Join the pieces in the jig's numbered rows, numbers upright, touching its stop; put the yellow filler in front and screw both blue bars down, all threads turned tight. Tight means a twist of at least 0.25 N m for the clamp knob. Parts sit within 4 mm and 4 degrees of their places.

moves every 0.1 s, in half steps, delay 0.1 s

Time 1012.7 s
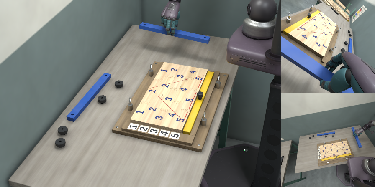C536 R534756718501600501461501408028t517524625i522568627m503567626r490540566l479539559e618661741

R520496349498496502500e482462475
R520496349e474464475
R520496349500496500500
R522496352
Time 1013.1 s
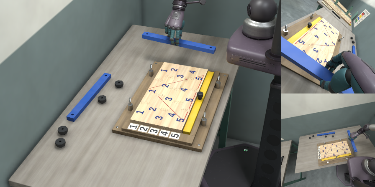C536 R537755694500600500463500407028t517524625i522568627m503567626r490540566l479539559e616655737

R522498354500496500500
R520498363
R518502377498496500500
R514516411
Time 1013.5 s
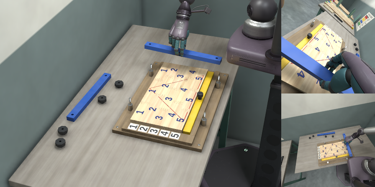C536 R540755671500600501465501406028t517524625i522568627m503567626r490540566l479539559e608649732

R511534443
R506546473
R504546488
R503532496
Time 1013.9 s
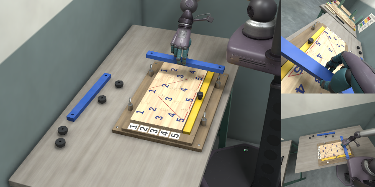C536 R542761661501600500466500406028t517524625i522568627m503567626r490540566l479539559e598649730

hold
R502504500
hold
hold
hold
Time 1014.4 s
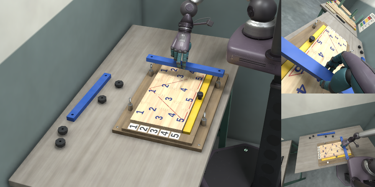C536 R542764661501600500466500406028t517524625i522568627m503567626r490540566l479539559e595652731

hold
R504498501
hold
hold
R502498500
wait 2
R502502500498496500500
R500508502494492499500
R500512502
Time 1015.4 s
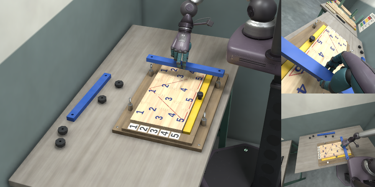C536 R542765661501600500466500406028t517524625i522568627m503567626r490540566l479539559e595652731

R500514502
R502512500
R502512498
R502510498
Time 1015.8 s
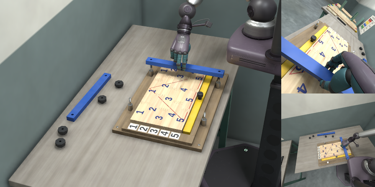C536 R542767662501600497469498405028t517524625i522568627m503567626r490540566l479539559e594656734

R502510498
R502506500
hold
hold
